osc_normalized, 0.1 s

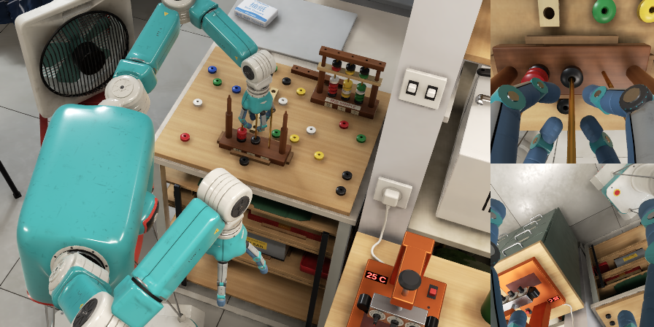R 349 -296 1197, 0 0 -100, 0 100 0, 126, tips 0 -73 123, 72 0 123, 0 72 123, -72 0 123. L 387 386 875, 1 3 -100, 89 46 2, 28, tips 0 21 123, 22 0 123, 0 -21 123, -19 0 123. Base. Camera 402 -1031 2349, -2 65 -76, 100 6 3

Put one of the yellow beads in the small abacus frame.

[0.000, 0.000, 0.000, 0.000, 0.000, 0.000, -1.00, 0.000, 0.000, 0.000, 0.000, 0.000, 0.000, 0.000, 0.000, 0.000, 0.000, 0.000, 0.000, 0.000, 0.000, 0.000, 0.000, 0.000, 0.000, 0.36, 0.000, 0.000, 0.000, -0.006, 0.000, 0.000, 0.000, 0.000, 0.000, 0.000, 0.000, 0.000, 0.000, 0.000, 0.000]
